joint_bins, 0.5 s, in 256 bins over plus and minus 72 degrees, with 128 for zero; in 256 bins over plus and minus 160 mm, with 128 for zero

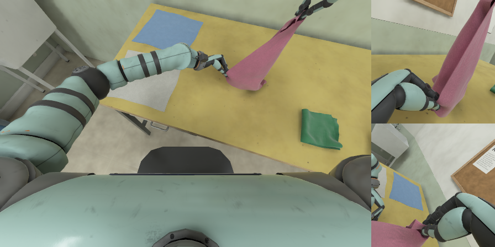R joints 70 105 -45 121 118 -50 23, 474 -282 1129, 22 14 -97, 82 51 26, 0, tips 14 33 105, 19 42 106, 3 38 103. L joints 70 23 -67 80 102 -30 44, 476 -168 912, -46 -71 -53, -84 55 0, 0, tips 8 -40 104, 18 -39 104, 3 -45 106. Torso joints 228. Base. Head 0 63. Camera 126 -2 1324, 32 0 -95, 0 -100 0

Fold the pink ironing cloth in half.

128 128 128 128 128 128 128 1 128 128 128 128 128 128 128 128 128 128 128 128 128 128 128 128 0 128 128 128 128 128 128 128 128 128 128 128 128 128 128 128
